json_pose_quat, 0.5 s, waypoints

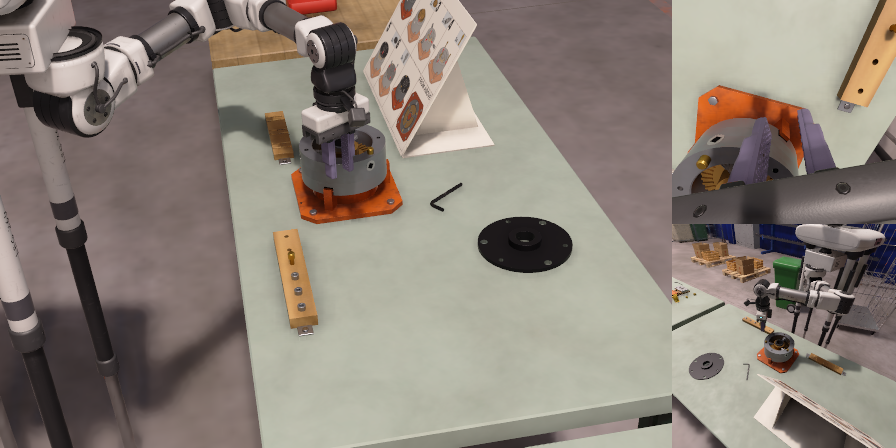R 675 -5 128, 0 0 -100, -77 -64 0, 26. Base. Camera 752 -1475 976, -5 83 -55, 100 2 -6
{"arm": {"position": [0.675, -0.005, 0.128], "rotation": [0.002, 0.905, -0.425, 0.000], "gripper": 0.026}, "base": [0.000, 0.000, 0.000]}

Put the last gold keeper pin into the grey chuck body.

{"arm": {"position": [0.591, -0.135, 0.070], "rotation": [0.000, 0.905, -0.425, 0.000]}}
